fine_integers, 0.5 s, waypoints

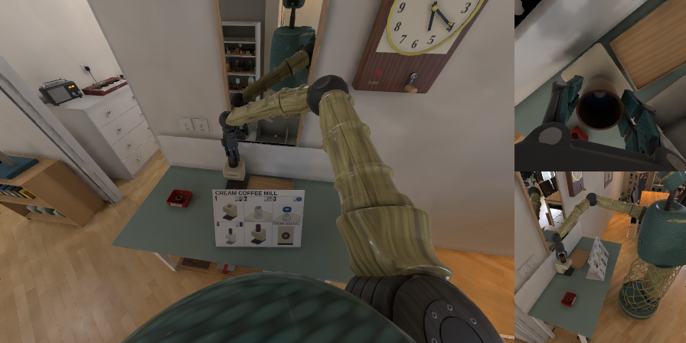R 905 -179 991, 0 0 -100, -99 -14 0, 66. Base. Head -21 44. Camera 127 -30 1628, 67 -26 -70, -36 -93 0
90496,-17939,99105,-23702,20602,-79,6641,0,0,0,-3722,7721

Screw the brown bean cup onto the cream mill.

87392,-18072,104996,-25646,15934,-2581,7977,45,0,2,-3702,7713
